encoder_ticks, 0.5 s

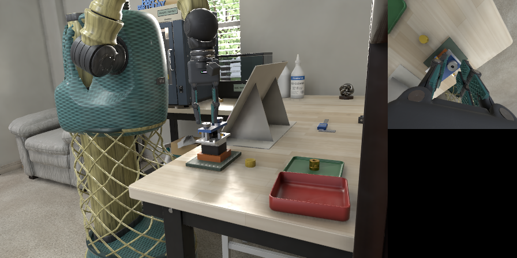R joints 154 -5 -16 129 -156 28 -153, 557 -318 905, 0 0 -100, -87 -49 0, 31. Torso joints 545. Camera 901 -1020 1054, -47 85 -23, 88 47 -6
3796,1994,1869,3516,273,2369,310,31,545

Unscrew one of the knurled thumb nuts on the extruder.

3764,1893,1802,3516,471,2435,771,31,545
